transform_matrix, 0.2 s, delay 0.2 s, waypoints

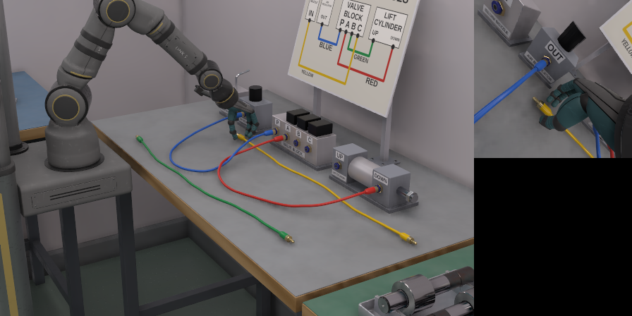R 521 -53 877, 0 0 -100, 100 0 0, 28, tips 12 19 104, 20 59 106, 5 59 105. Base. Camera -462 -1754 1617, 46 80 -38, 87 -50 -1
matrix: 0.000 1.000 -0.004 0.521 1.000 0.000 0.000 -0.053 0.000 -0.004 -1.000 0.877; gripper: 0.028; thumb: 0.012 0.019 0.104; index: 0.020 0.059 0.106; middle: 0.005 0.059 0.105
base: 0.000 0.000 0.000

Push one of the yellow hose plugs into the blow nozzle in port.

matrix: -0.003 1.000 0.000 0.521 1.000 0.003 0.004 -0.053 0.004 0.000 -1.000 0.873; gripper: 0.022; thumb: 0.012 0.024 0.104; index: 0.020 0.053 0.105; middle: 0.005 0.054 0.105
base: 0.000 0.001 0.000
